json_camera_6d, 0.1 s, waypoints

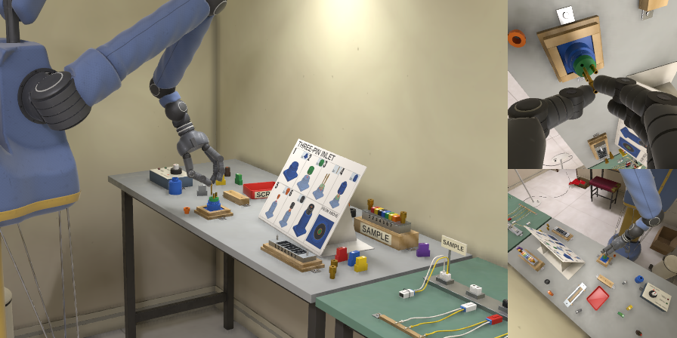R -151 37 2799, 43 90 2, 88 -43 20, 6, tips 0 -8 176, 15 10 175, -15 30 178. Camera 859, 1 -97 -25
{"arm": {"position": [-0.151, 0.037, 2.799], "rotation": [-0.195, 0.066, 0.979, 0.881, -0.426, 0.204], "gripper": 0.006, "thumb": [0.000, -0.008, 0.176], "index": [0.015, 0.010, 0.175], "middle": [-0.015, 0.030, 0.178]}}

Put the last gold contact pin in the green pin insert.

{"arm": {"position": [-0.152, 0.042, 2.801], "rotation": [-0.200, 0.071, 0.977, 0.888, -0.408, 0.212], "gripper": 0.000, "thumb": [0.000, -0.002, 0.173], "index": [0.015, 0.003, 0.172], "middle": [-0.015, 0.029, 0.178]}}
